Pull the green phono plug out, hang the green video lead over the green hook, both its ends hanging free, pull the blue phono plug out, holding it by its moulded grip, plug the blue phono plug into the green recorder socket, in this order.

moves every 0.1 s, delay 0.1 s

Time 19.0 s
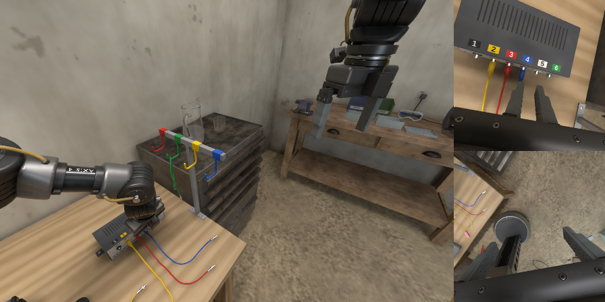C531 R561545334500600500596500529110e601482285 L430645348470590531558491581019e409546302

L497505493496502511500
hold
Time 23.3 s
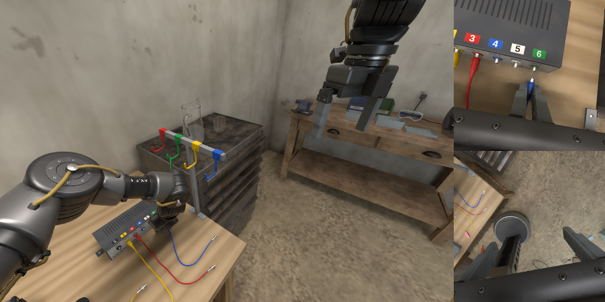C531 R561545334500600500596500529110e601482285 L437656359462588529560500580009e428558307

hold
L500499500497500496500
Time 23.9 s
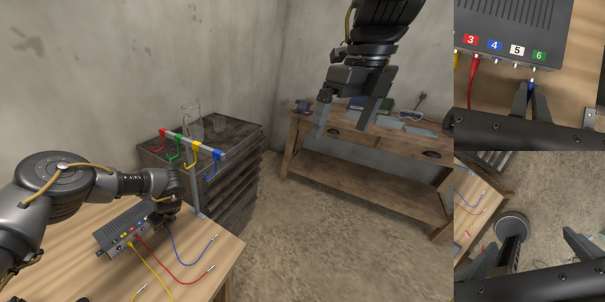C531 R561545334500600500596500529110e601482285 L437656359468592524560500580009e425557307

hold
hold
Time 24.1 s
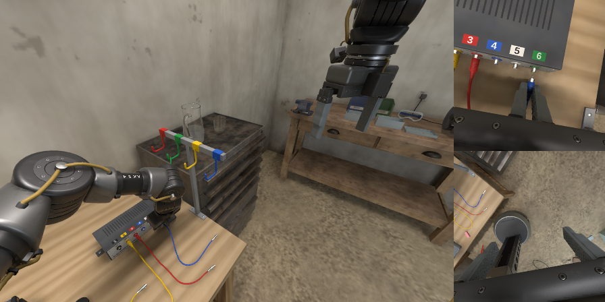C531 R561545334500600500596500529110e601482285 L437656359468592524560500580009e425557307

L498501501
L496501502
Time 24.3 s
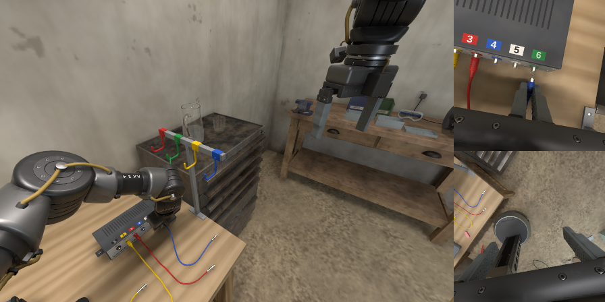C531 R561545334500600500596500529110e601482285 L437656359468592524560500580009e425558307

L495500503
L496499503
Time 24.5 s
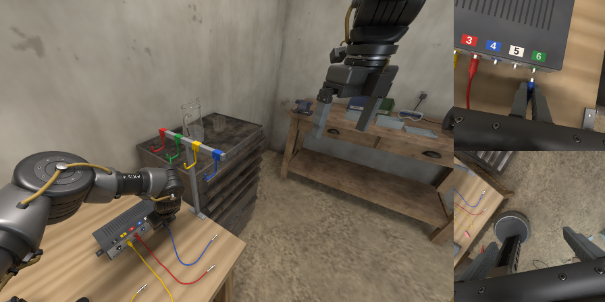C531 R561545334500600500596500529110e601482285 L437656359468592524560500580009e424558307

hold
hold
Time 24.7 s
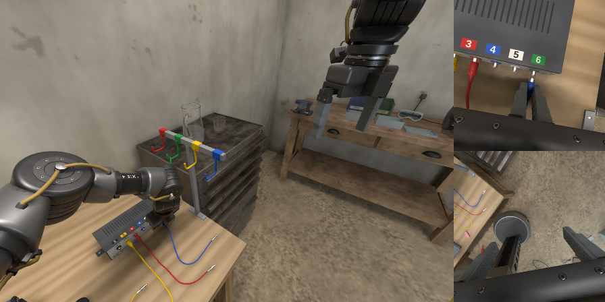C531 R561545334500600500596500529110e601482285 L436656360469592524560500580009e424558307

hold
L497500502
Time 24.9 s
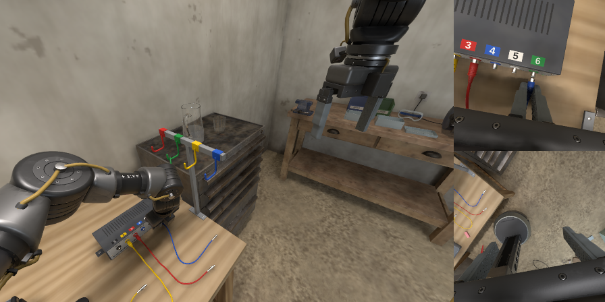C531 R561545334500600500596500529110e601482285 L436656360468592524560500580009e424558307

L494500504
L492500505
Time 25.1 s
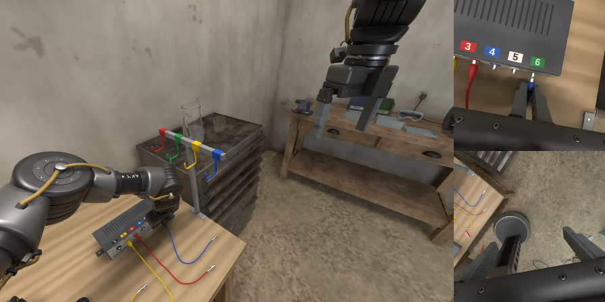C531 R561545334500600500596500529110e601482285 L435656361469592524560500580009e424558307

L491500506
L489500508
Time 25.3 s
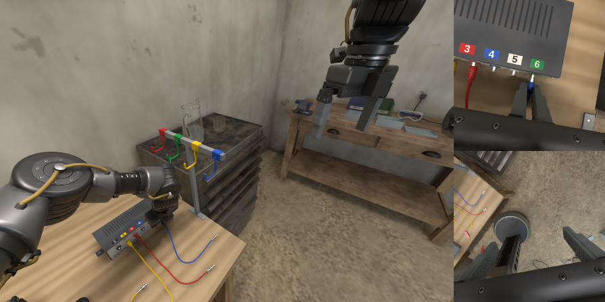C531 R561545334500600500596500529110e601483285 L434656361469592523560500580009e423558307

L487500509
L488500509
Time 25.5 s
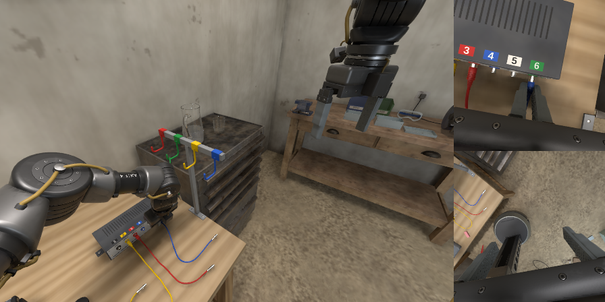C531 R561545334500600500596500529110e600483286 L433656362470593523560500580009e423558307

hold
L491500506
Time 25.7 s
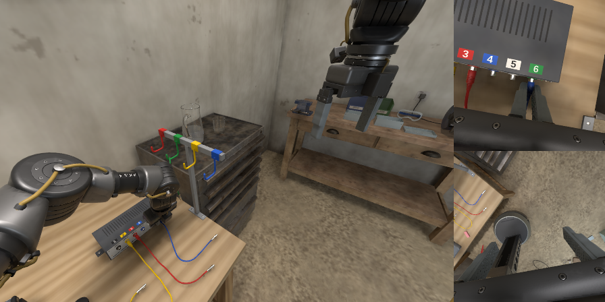C531 R561545334500600500596500529110e601483286 L433656362470593523560500580009e423558307

hold
hold
L496500502
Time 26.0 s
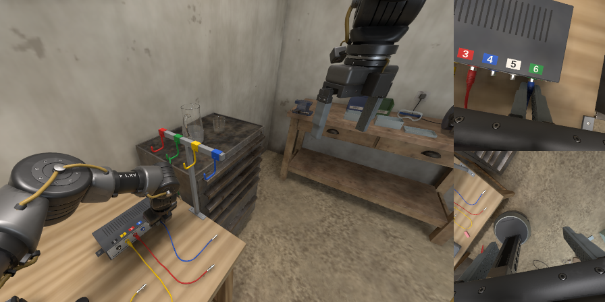C531 R561545334500600500596500529110e600483286 L433656362470593523560500580009e422558307

L502500498
L503500498
